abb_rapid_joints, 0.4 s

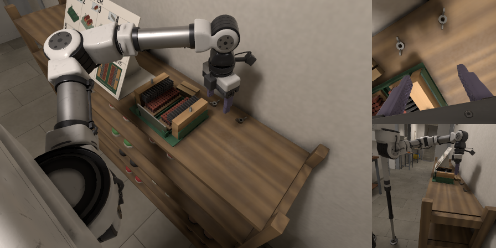R joints -64 101 78 112 77 91 147, 698 36 115, 8 -6 -99, -29 -96 3, 74. Torso joints 688. Base. Camera 265 -187 595, 48 38 -79, 66 -75 4
MoveAbsJ [-64.0,100.9,77.7,112.1,76.7,91.4,146.8], vmax, fine, tool0;
g_MoveTo 73.7;
Set_torso [687.9];
Set_base [0.0,0.0,0.0];

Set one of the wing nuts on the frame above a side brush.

MoveAbsJ [-53.9,95.6,83.6,107.2,87.6,82.5,158.0], vmax, fine, tool0;
Set_base [0.2,0.0,0.0];
